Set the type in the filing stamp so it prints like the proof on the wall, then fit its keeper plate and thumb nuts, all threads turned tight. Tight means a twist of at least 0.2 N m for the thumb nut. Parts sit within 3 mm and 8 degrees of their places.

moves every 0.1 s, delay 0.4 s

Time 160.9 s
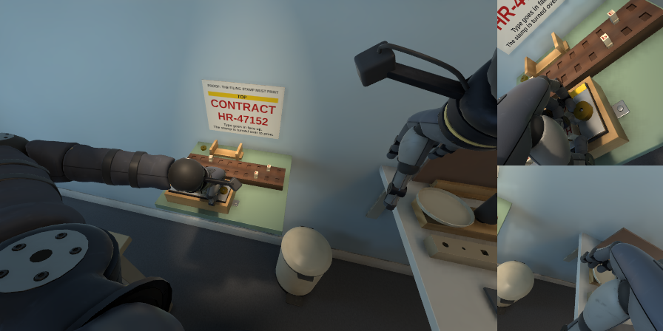C543 R557551303500600500553500585096t515488623i521606624m504606625r487607622l472604602e615513242 L478620348500600501478501403021t515476605i516424608m507456574r490460566l478461560e393554317

L503499528i501509498
L501500529i500501500
L498502518i500497501
L493501509i499496501
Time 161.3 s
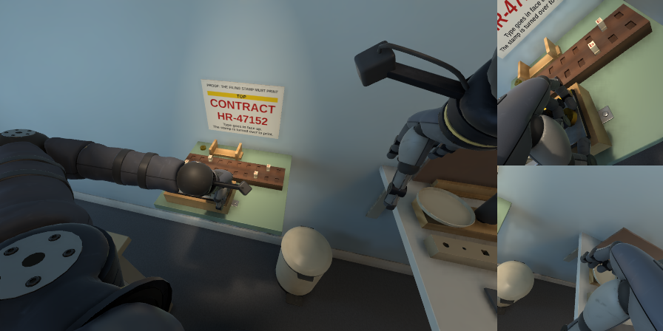C543 R557551303500600500553500585096t515488623i521606624m504606625r487607622l472604602e614513242 L483619344500600500477501403023t517478607i516424609m507456574r490460566l478461560e397555321

L488499505
L486499506t497498499
L485500505t495497498
L486500490t494496498
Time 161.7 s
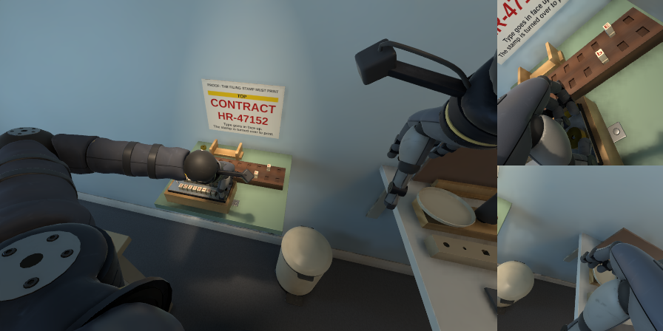C543 R557550303500600500553500585096t515488623i521606624m504606625r487607622l472604602e614513242 L484620354500600500477500403021t517480607i517431607m507456574r490460566l478461560e399555322

L491500474t495496498
L500500477t499499500
L508500490t501500500
L513501494t502501500
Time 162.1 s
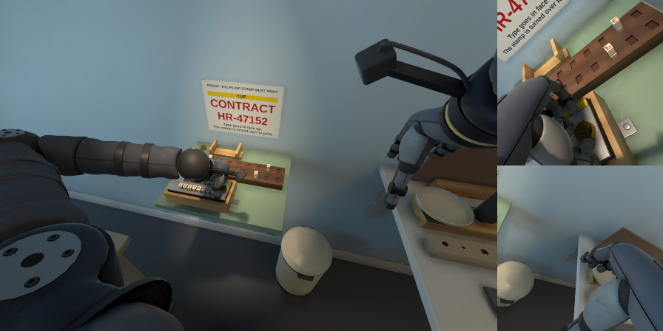C543 R557550303500600500553500585096t515488623i521606624m504606625r487607622l472604602e614513243 L479619356500600500477500403023t519481608i517428608m507456574r490460566l478461560e394554319

L515501492i501505498
L515500486
L512500485i501509497
L507500504i501512497
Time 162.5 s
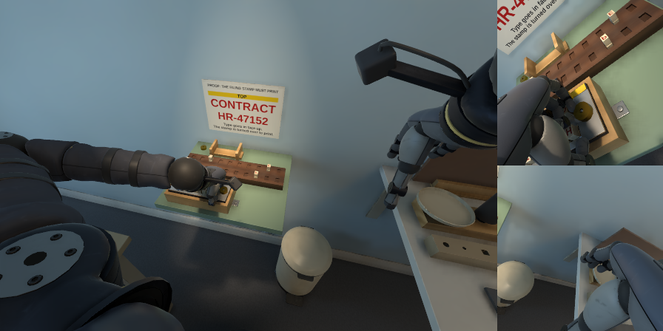C543 R557550303500600500553500585096t515488623i521606624m504606625r487607622l472604602e614513242 L478619348500600501477501403022t515477606i516424609m507456574r490460566l478461560e393554317

L503499528i501509497
L500500529i500503499
L497501518i499498501
L493500509i499496502
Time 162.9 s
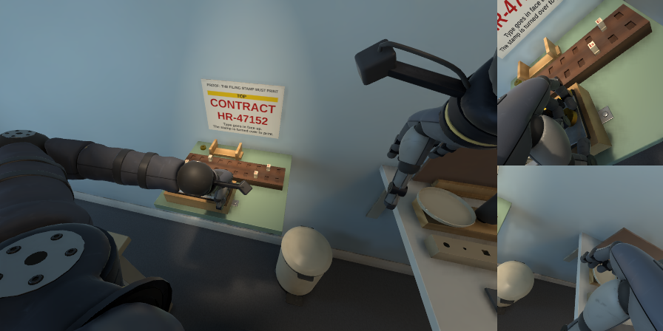C543 R557551303500600500553500585096t515488623i521606624m504606625r487607622l472604602e614513242 L483619344500600500477500403023t516478606i516424608m507456574r490460566l478461560e397556321

L489499506
L487500506
L485500505t495497499
L486500490t494496498
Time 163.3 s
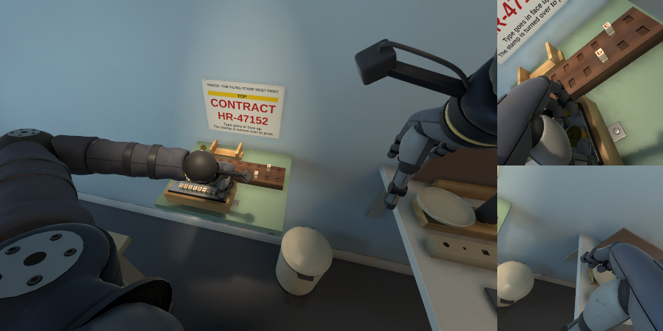C543 R557550303500600500553500585096t515488623i521606624m504606625r487607622l472604602e614513242 L484620354500600500476500403021t517480606i517432606m507456574r490460566l478461560e398556322

L490500474t495495498
L499500477t499499500
L508500490t501500501
L514501494
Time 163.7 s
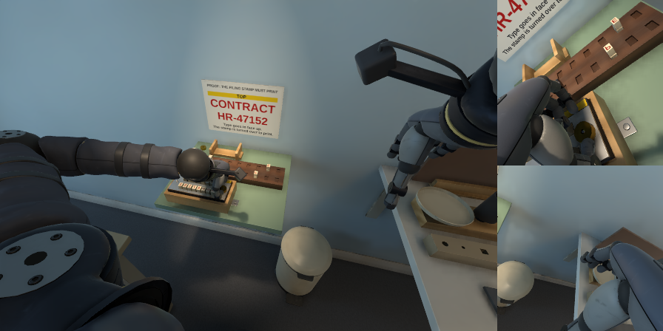C543 R557550303500600500553500585096t515488623i521606624m504606625r487607622l472604602e614513243 L480619356500600500477500403024t520481607i517428608m507456574r490460566l478461560e394554320

L516501492t502501500i501504499
L514500486t501501500i501507499
L511500485i501509498e510500510
L507500504i502511497e509498508
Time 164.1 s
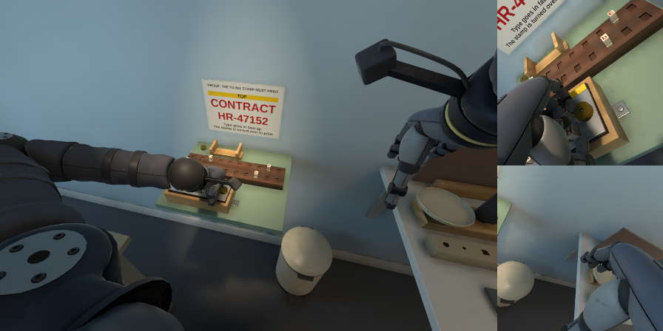C543 R557550303500600500553500585096t515488623i521606624m504606625r487607622l472604602e614513242 L478619348500600501477501403022t515477606i516424609m507456574r490460566l478461560e393554317

L503499528i501509497e506500505
L500500529i500501500
L498501518i499497501
L493500509
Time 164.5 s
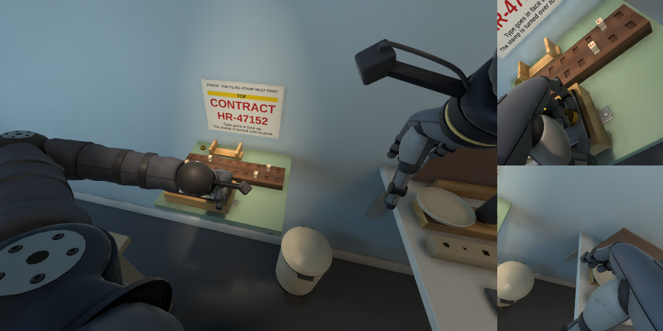C543 R557551303500600500553500585096t515488623i521606624m504606625r487607622l472604602e614513242 L483620344500600500477500403023t517478607i516424609m507456574r490460566l478461560e397556321

L488499505
L486500506t497498499
L485500505t495497498
L486500490t494496497
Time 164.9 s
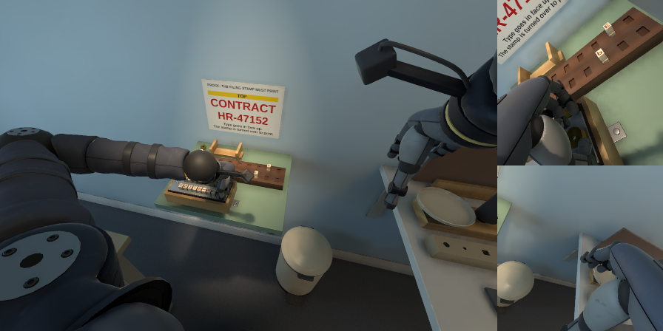C543 R557550303500600500553500585096t515488623i521606624m504606625r487607622l472604602e614513242 L484620354500600500477500403021t517480607i517431607m507456574r490460566l478461560e399555322

L490500474t495496497
L500501477t499499499
L509500490t501500501
L513501494t502501501
